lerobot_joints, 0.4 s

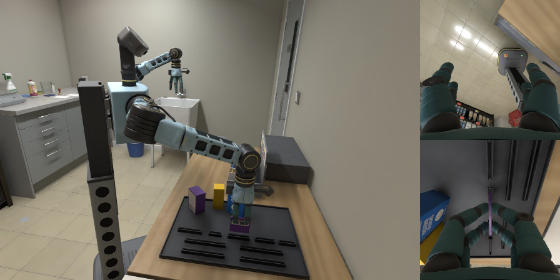R joints 58 108 -78 95 -82 70 -70, 301 -599 937, 0 0 -100, -54 -84 0, 0, tips 18 -7 131, 19 8 131, -19 8 131, -19 -7 131. L joints 145 72 -112 104 -66 115 -56, 381 358 1221, 0 0 -100, 0 -100 0, 112, tips 19 66 131, 19 -66 131, -19 -66 131, -19 66 131. Torso joints 732. Base. Camera -73 -1109 1431, 41 85 -34, 90 -42 4
{"right_j1.pos": 57.6, "right_j2.pos": 107.9, "right_j3.pos": -78.0, "right_j4.pos": 95.2, "right_j5.pos": -82.0, "right_j6.pos": 70.0, "right_j7.pos": -70.3, "right_grip.pos": 0, "right_thumb_x.pos": 18.4, "right_thumb_y.pos": -7.5, "right_thumb_z.pos": 131.1, "right_index_x.pos": 18.6, "right_index_y.pos": 7.6, "right_index_z.pos": 131.4, "right_middle_x.pos": -18.6, "right_middle_y.pos": 8.0, "right_middle_z.pos": 130.6, "right_ring_x.pos": -18.6, "right_ring_y.pos": -7.3, "right_ring_z.pos": 130.8, "left_j1.pos": 144.8, "left_j2.pos": 72.5, "left_j3.pos": -112.3, "left_j4.pos": 104.4, "left_j5.pos": -66.3, "left_j6.pos": 115.2, "left_j7.pos": -55.9, "left_grip.pos": 100, "left_thumb_x.pos": 18.6, "left_thumb_y.pos": 66.1, "left_thumb_z.pos": 131.0, "left_index_x.pos": 18.6, "left_index_y.pos": -66.1, "left_index_z.pos": 131.1, "left_middle_x.pos": -18.6, "left_middle_y.pos": -66.1, "left_middle_z.pos": 131.0, "left_ring_x.pos": -18.6, "left_ring_y.pos": 66.1, "left_ring_z.pos": 131.0, "t1.pos": 732.2, "forward.pos": 0.0, "left.pos": 0.0, "turn_left.pos": 0.0}

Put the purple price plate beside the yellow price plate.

{"right_j1.pos": 62.9, "right_j2.pos": 108.5, "right_j3.pos": -65.5, "right_j4.pos": 101.9, "right_j5.pos": -82.2, "right_j6.pos": 86.8, "right_j7.pos": -54.5, "right_grip.pos": 0, "right_thumb_x.pos": 18.4, "right_thumb_y.pos": 0.7, "right_thumb_z.pos": 127.6, "right_index_x.pos": 18.6, "right_index_y.pos": -5.8, "right_index_z.pos": 124.8, "right_middle_x.pos": -18.6, "right_middle_y.pos": -3.6, "right_middle_z.pos": 125.4, "right_ring_x.pos": -18.6, "right_ring_y.pos": 4.3, "right_ring_z.pos": 125.7, "left_j1.pos": 144.7, "left_j2.pos": 72.4, "left_j3.pos": -112.4, "left_j4.pos": 104.3, "left_j5.pos": -66.4, "left_j6.pos": 115.1, "left_j7.pos": -56.0, "left_grip.pos": 100, "left_thumb_x.pos": 18.6, "left_thumb_y.pos": 66.1, "left_thumb_z.pos": 131.0, "left_index_x.pos": 18.6, "left_index_y.pos": -66.1, "left_index_z.pos": 131.1, "left_middle_x.pos": -18.6, "left_middle_y.pos": -66.1, "left_middle_z.pos": 131.0, "left_ring_x.pos": -18.6, "left_ring_y.pos": 66.1, "left_ring_z.pos": 131.0, "t1.pos": 732.2, "forward.pos": 0.1, "left.pos": 0.1, "turn_left.pos": 0.0}
